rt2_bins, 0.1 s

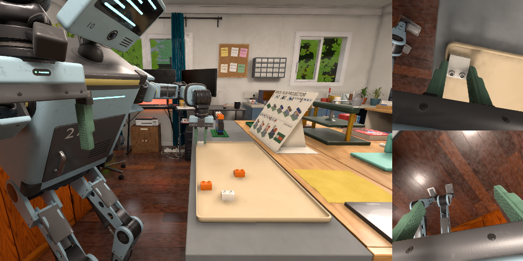R 404 -299 1002, -1 0 -100, 0 -100 0, 110. L 354 371 830, -1 -1 -100, 92 38 -1, 30. Base. Camera 689 -438 1097, -39 89 -24, 91 41 1

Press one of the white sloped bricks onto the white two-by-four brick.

0 128 128 128 128 128 128 0 128 128 133 128 128 128 254 128 128 128
